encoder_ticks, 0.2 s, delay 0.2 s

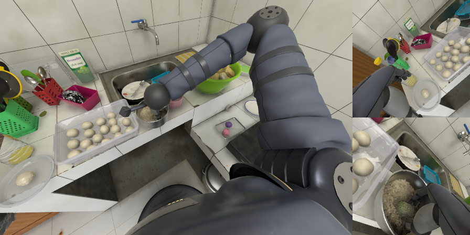R joints 112 29 -116 127 60 -79 102, 465 -96 223, 0 -13 -99, 100 -3 0, 30, tips 21 27 125, 21 68 126, 4 75 125, -9 38 59, -21 38 54. L joints 21 80 35 136 97 -110 43, 321 352 423, 0 0 -100, -100 0 0, 96, tips 15 12 123, 21 -106 124, 4 -106 125, -13 -107 122, -28 -104 102. Torso joints 513. Head -24 52. Camera 119 -30 637, 56 -25 -79, -41 -91 0
3327,2377,726,3488,2734,1145,3208,30,21,27,125,21,68,126,4,75,125,-9,38,59,-21,38,54,2290,2963,2442,3600,3154,801,2543,96,15,12,123,21,-106,124,4,-106,125,-13,-107,122,-28,-104,102,513,1774,2639

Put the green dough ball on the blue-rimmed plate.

3327,2306,705,3442,2761,1081,3169,27,21,28,125,21,65,125,4,75,125,-10,38,59,-20,38,54,2290,2965,2441,3600,3155,803,2543,96,15,12,123,21,-106,124,4,-106,125,-13,-107,122,-28,-104,102,513,1776,2639
